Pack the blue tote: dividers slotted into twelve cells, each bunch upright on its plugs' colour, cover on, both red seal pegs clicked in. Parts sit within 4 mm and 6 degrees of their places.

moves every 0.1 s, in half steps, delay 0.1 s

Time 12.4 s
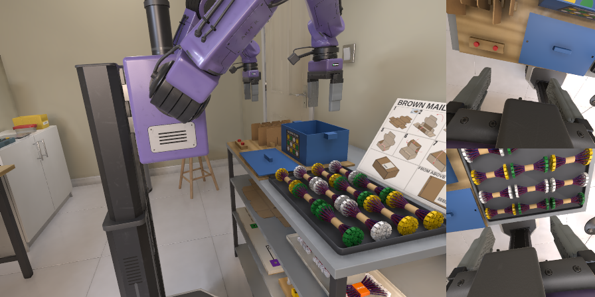C516 R571527439500600500521500402094e530455368 L533531560500600500521500402094e488442498

hold
B500500502
B500500507
B499500515
B499500523
L498500502 B498500530
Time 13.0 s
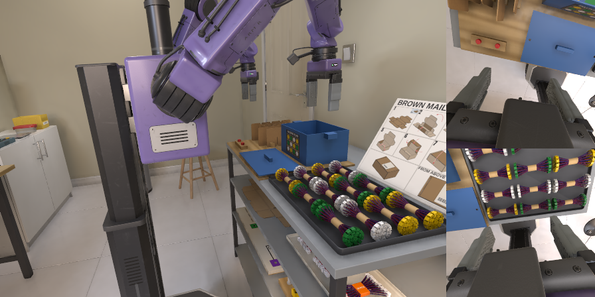C516 R571528442500600500524500403094e531455370 L530531562500600500524500403094e487442499

B498500537
R498500502 L498500502 B498500543
B498500549
R500500502 L498500502 B497500555
B497500561
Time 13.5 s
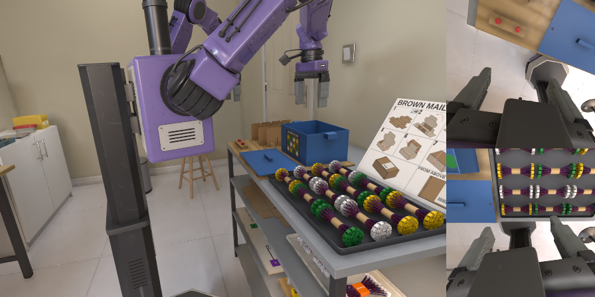C516 R568528461500600500539500408094e539455382 L508531573500600500539500408094e477442503

R498498502 L496500500 B497500566
B497500571
B496500575
B496500578
R498500500 B496500580
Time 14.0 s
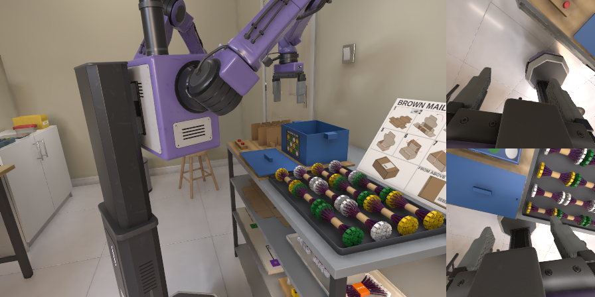C516 R557527491500600500561500421094e549455406 L470531583500600500561500421094e458442508

B496500583
L498500500 B496500585
B496500586
B495500586
B495500586
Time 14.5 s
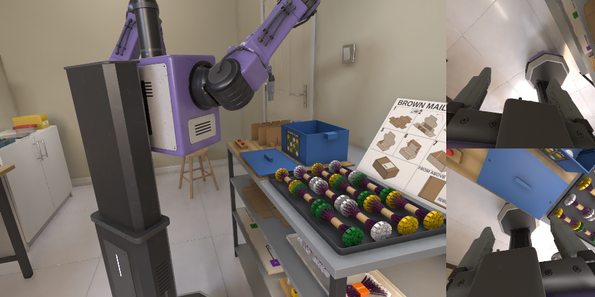C516 R533528521500600500582500443094e553455437 L423531582500600500582500443094e435442507

B496500585
B496500584
B496500581
B496500578
B496500574
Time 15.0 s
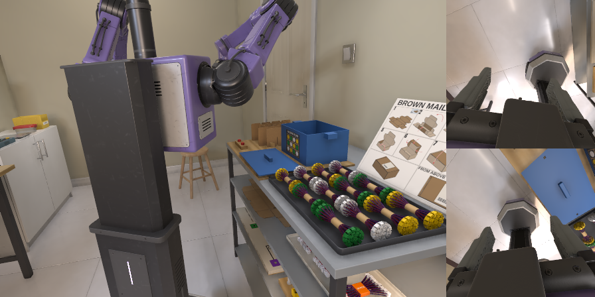C516 R503528542500600500596500471094e546455468 L379531567500600500596500471094e413442498

B496500570
B497500565
L502498500 B497500560
B497500555
R502500500 B497500549
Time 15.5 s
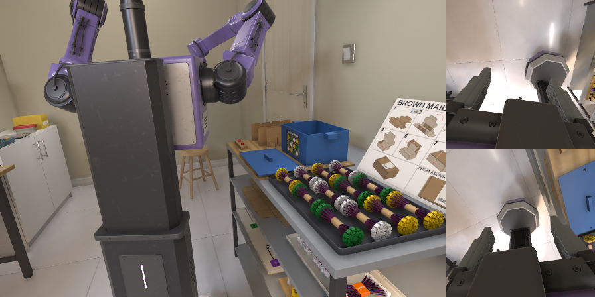C516 R474528551500600500600500495094e534455492 L348531545500600500600500495094e398441487

L502500500 B498500542
B498500535
R504500500 B498500528
B499500521
L502498500 B500500513
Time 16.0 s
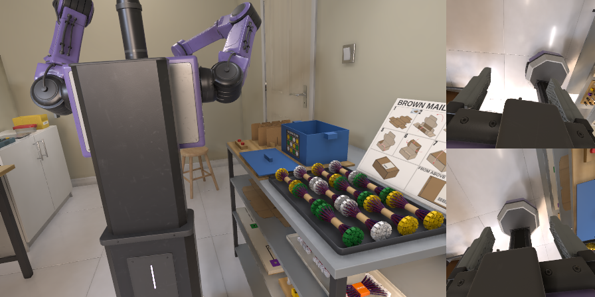C516 R458527553500600500600500509094e524455503 L334531530500600500600500509094e390442479

L502498502 B500500506
B506500503
R502500500 L502500502 B518500506
B534500511
B546501515
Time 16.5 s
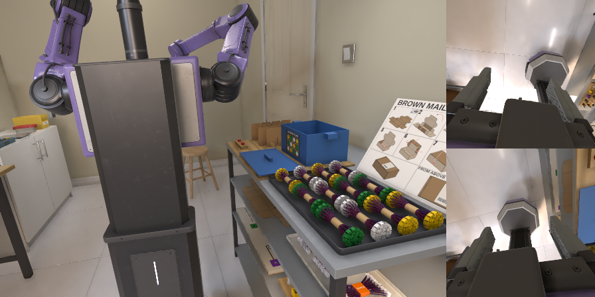C516 R454527557500600501599500512094e522455509 L331530530500600501599500512094e388442480

B555501519
B559501520
B558501519
B551501518
B541500514
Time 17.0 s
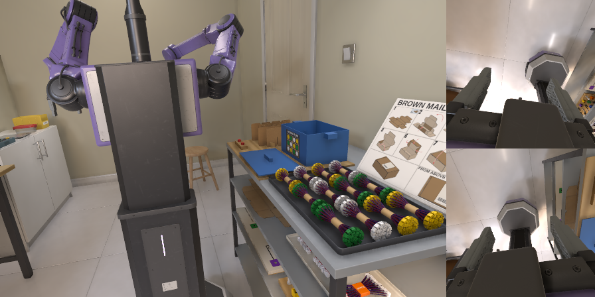C516 R441528589500600500598500519094e512455542 L319532553500600500598500519094e381442504

B528500509
B513500505
B502500500
B499500492
B501500485
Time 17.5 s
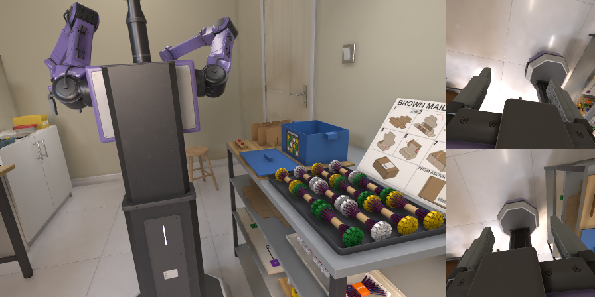C516 R436528598500600500598500521094e507455557 L316532560500600500598500521094e377442515

B503500477
B504500470
R502502506 L502502506 B505500463
B506500458
B506500452
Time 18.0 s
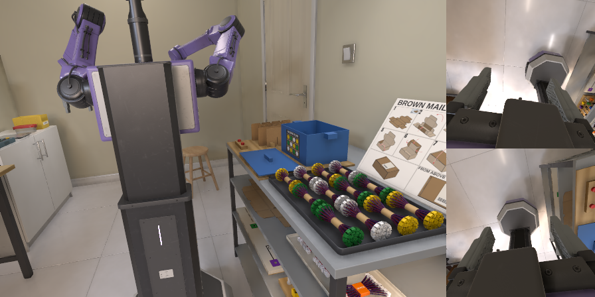C516 R449528599500600500599500511094e514455551 L325532574500600500599500511094e381442521

L502498500 B506500446
R502500500 L502500502 B507499440
B509499435
B509499431
B509499428
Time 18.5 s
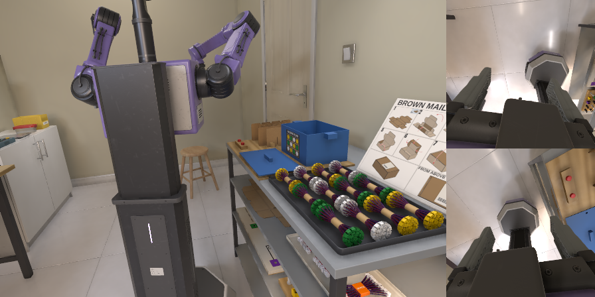C516 R475527597500600500599500489094e528455537 L349531600500600500599500489094e391442535

R502500498 B509499424
B510499421
L502498500 B511499418
B511499416
B511499415
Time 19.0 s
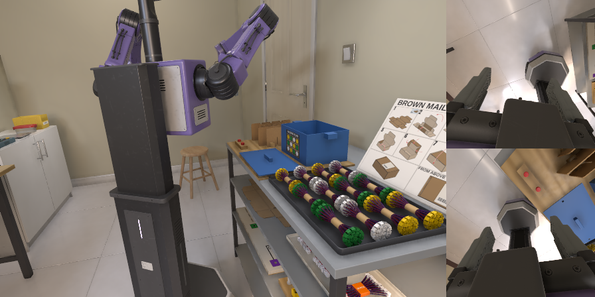C516 R508527586500600500592500461094e542455514 L388531625500600500592500461094e410442551

B511499414
B511499414
B510499414
B510499415
B510499416
